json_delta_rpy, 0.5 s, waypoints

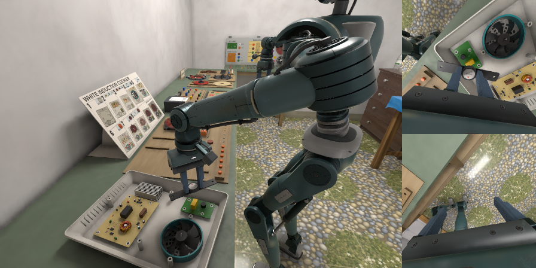R 378 -282 982, 0 0 -100, 0 -100 0, 110. L 178 534 876, -6 -2 -100, 41 91 -4, 33. Base. Camera -131 849 1275, 58 -66 -47, -75 -66 -1

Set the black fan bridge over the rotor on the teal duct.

{"right": {"position": {"x": -0.1, "y": -0.1, "z": 0.0}}, "left": {"position": {"x": -38.7, "y": 75.3, "z": 0.5}, "rotation": {"roll": 1.7, "pitch": -2.2, "yaw": 33.4}, "grip": 0.25}}
